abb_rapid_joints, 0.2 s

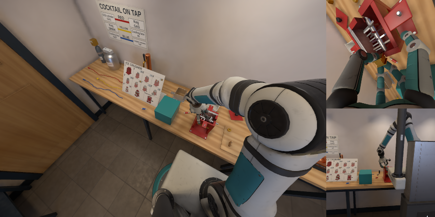R joints -38 18 123 -42 39 -21, 491 203 182, 36 -25 -90, 2 97 -26, 15, tips 0 -19 146, 77 -23 149, 7 12 144, -8 12 144, -74 -24 149. Torso joints 706. Base. Camera 3 224 839, 48 28 -83, 50 -87 0
MoveAbsJ [-37.9,17.7,123.2,-41.9,38.7,-20.7], vmax, fine, tool0;
g_MoveTo 15.3;
Set_thumb [0.0,-19.0,145.7];
Set_index [76.5,-22.6,149.1];
Set_middle [6.8,11.8,144.2];
Set_ring [-8.1,12.0,144.3];
Set_little [-74.1,-23.6,149.5];
Set_torso [705.9];
Set_base [0.0,0.0,0.0];

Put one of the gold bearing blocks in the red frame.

MoveAbsJ [-37.9,17.8,123.4,-42.3,38.4,-20.2], vmax, fine, tool0;
g_MoveTo 0.2;
Set_thumb [0.0,1.3,133.5];
Set_index [83.9,-25.9,147.1];
Set_middle [6.8,-3.3,137.1];
Set_ring [-8.4,-3.8,137.1];
Set_little [-82.0,-26.2,147.4];
Set_base [0.0,-0.1,0.0];
